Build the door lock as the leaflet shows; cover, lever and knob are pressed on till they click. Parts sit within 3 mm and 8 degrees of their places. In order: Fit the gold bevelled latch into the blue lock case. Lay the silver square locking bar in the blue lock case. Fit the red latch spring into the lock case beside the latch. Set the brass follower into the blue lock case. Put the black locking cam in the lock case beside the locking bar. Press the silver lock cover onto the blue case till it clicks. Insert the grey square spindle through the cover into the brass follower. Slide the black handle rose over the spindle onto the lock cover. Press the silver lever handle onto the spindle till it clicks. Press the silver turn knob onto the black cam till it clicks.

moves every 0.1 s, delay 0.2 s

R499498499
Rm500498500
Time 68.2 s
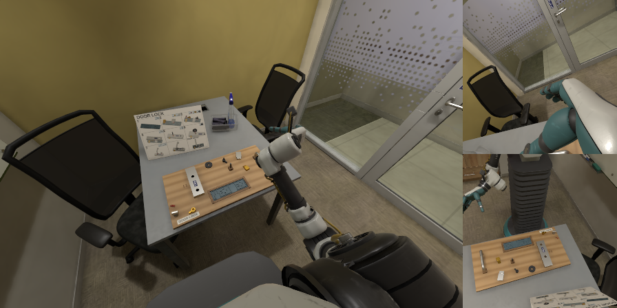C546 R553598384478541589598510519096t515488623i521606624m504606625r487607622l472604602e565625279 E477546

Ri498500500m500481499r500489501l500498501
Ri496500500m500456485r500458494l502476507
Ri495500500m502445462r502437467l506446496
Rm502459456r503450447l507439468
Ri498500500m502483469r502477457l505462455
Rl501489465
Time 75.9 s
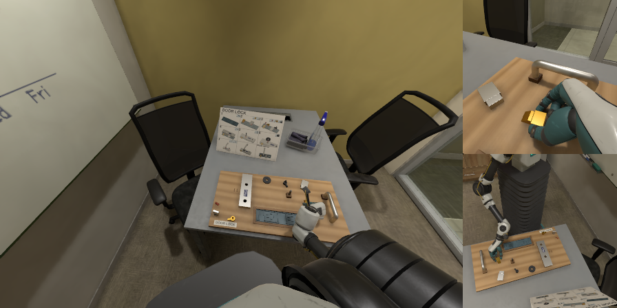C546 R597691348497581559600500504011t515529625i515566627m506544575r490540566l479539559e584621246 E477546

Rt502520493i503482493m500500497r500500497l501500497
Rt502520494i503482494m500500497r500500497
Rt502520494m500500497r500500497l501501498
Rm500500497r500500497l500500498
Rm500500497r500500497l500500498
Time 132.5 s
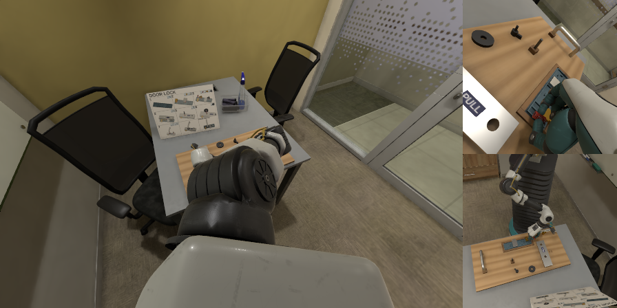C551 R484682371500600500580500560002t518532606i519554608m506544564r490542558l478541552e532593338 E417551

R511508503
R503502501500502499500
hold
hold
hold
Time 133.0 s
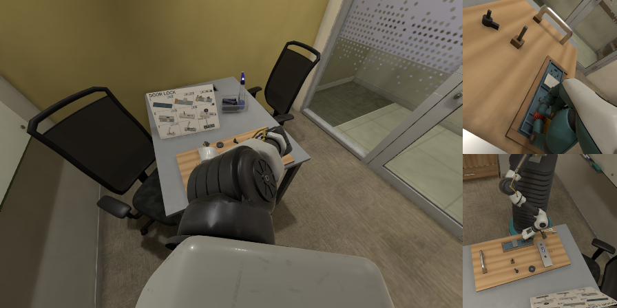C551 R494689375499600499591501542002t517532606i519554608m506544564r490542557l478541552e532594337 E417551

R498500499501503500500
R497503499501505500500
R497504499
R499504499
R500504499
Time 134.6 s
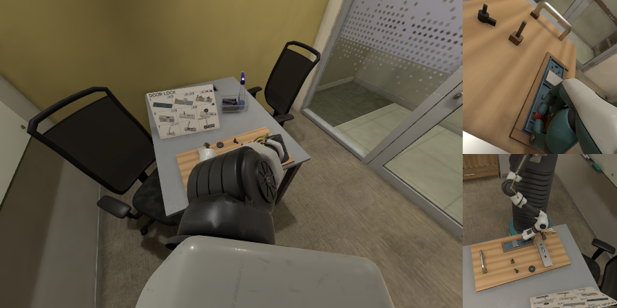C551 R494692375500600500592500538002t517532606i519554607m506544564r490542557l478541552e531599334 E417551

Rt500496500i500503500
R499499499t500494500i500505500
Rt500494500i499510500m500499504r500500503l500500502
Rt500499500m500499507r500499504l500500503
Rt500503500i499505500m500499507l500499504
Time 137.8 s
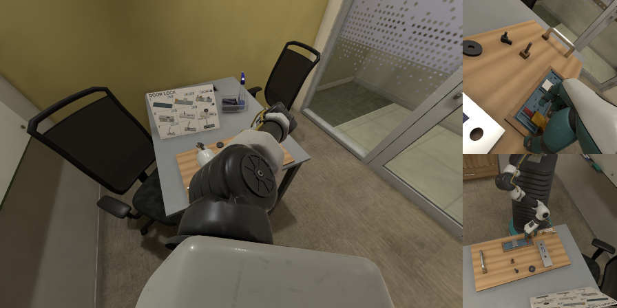C551 R490678370495600508581500558038t515509625i515582626m506543574r490540566l479539559e533578345 E417551

R488495487505482505500t500502500i500496500
R488496487504482506500t500502500
R489497488504482506500t500503499i500495499
R488498487504482506500t500500499i500499500
R489499487504483506500t500501500
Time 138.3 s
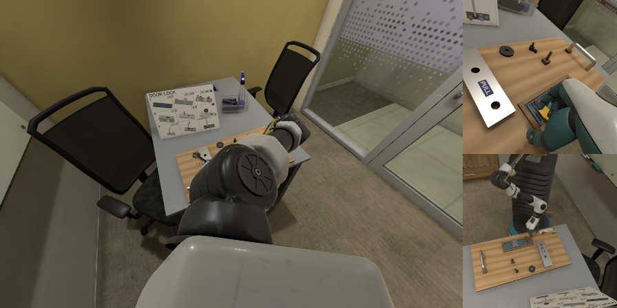C551 R483675363482598512556500583022t515521625i515572626m506543574r490540566l479539559e542582338 E417551

R489499487503482506500
R489500488502482506500t500500501
R488501488502482507500
R488503489502482507500
R489505488501482507500
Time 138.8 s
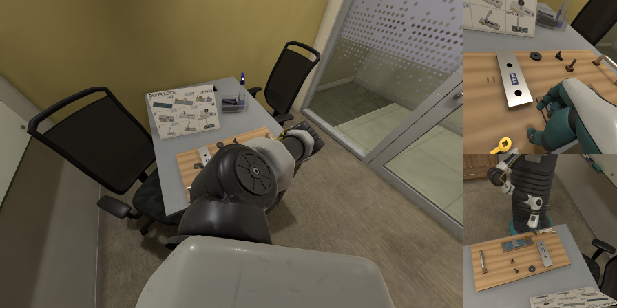C551 R477675357468594509527500596021t515522625i515571626m506543574r490540566l479539559e550584331 E417551

R489506488501482507500
R489507489500483507500
R490508490500485506500
R492507492500489504500
R495503495500494502500
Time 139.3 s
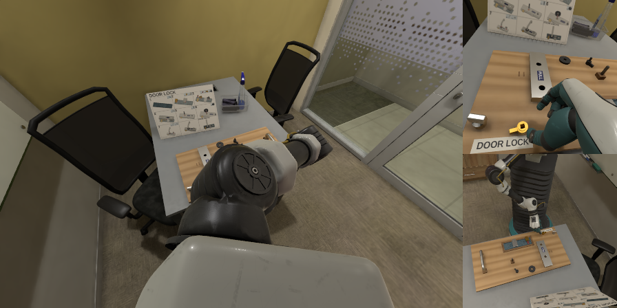C551 R472678352456590500499499600021t515522625i515571626m506543574r490540566l479539559e554585326 E417551

hold
hold
hold
R494509499499501500500
R489519498499502500500
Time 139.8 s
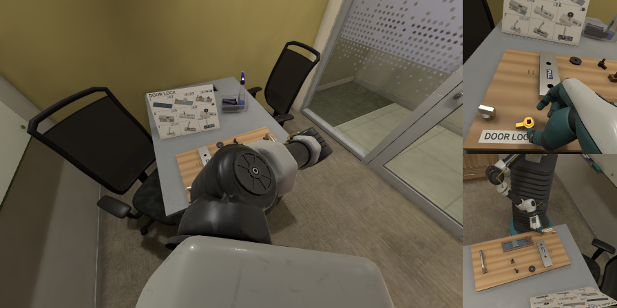C551 R470680350453588495489499599021t515522625i515571626m506543574r490540566l479539559e554586326 E417551

R489521497
R494516497
R497509499
hold
hold
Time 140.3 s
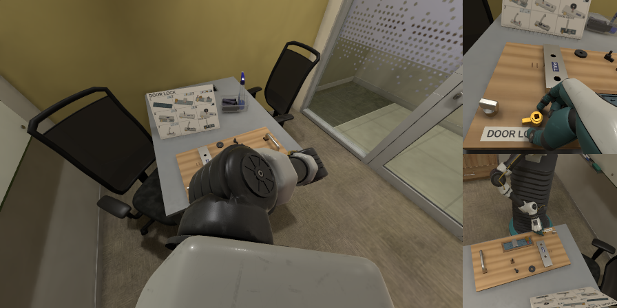C551 R467689349453588495491500600021t515522625i515571626m506543574r490540566l479539559e553597317 E417551

Rt500507500i500494500
Rt500513500i500488500
Rt500513500i501487500
Rt500505499i500495499
Rt501506497i501494497m500500498r500500498l500500498
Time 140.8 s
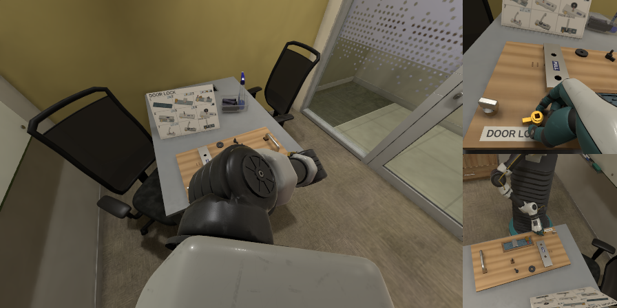C551 R467689349453588495490500600009t515530625i515564626m506543574r490540566l479539559e553598316 E417551

R499499499t501511496i501490496m500500497r500500497
Rm500500497l501500497
Rt501511497i502489497m500500497r500500497
Rm500500497r500500497l501501497
Rt501511497m500500497
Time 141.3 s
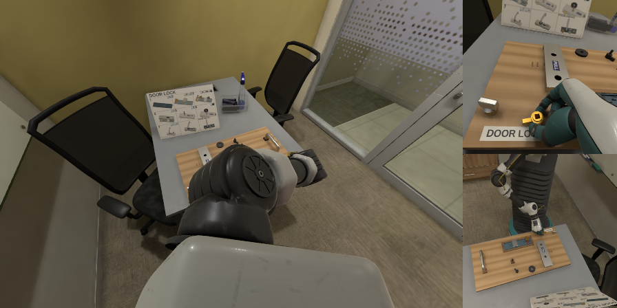C551 R467689349453588495490500600007t515531624i515563625m507543571r491540563l479539557e553598316 E417551

Rm500500497r499500497l500500498
Rm500500497l500500498
R499495499m500500497r500501497l500500498
R499490500
R499481500m500501498l500501498
R498471500
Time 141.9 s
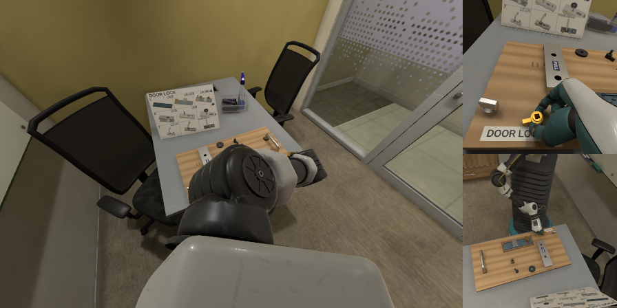C551 R467689349453588495491500600007t515531624i516563625m507544566r490540558l479540553e553597316 E417551

R499472499t502511497m500501498r499501499
R499484498
hold
hold
hold
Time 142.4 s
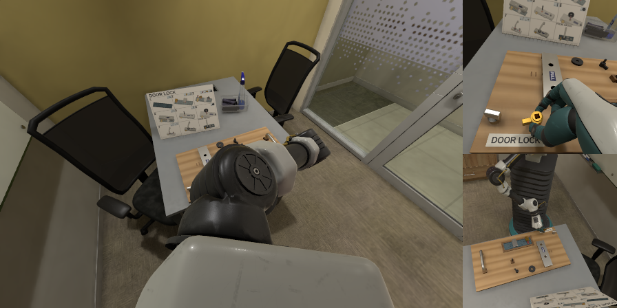C551 R467678349453588495490500600008t515531624i516563625m507545563r490542556l478541551e553587326 E417551

hold
hold
R498499499
hold
hold
hold
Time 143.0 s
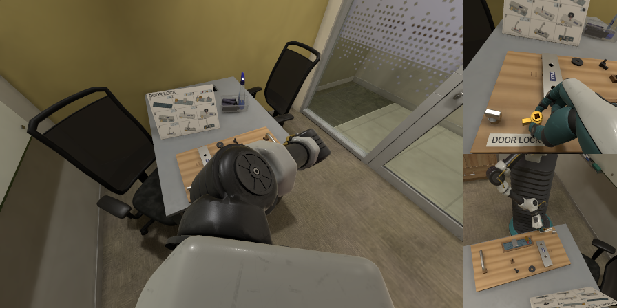C551 R467678349453588495490500600008t515531624i516563625m507545563r490542556l478541551e553587325 E417551

B499498498
B497494493
B493488485
B490481478
B487476472
B485472468
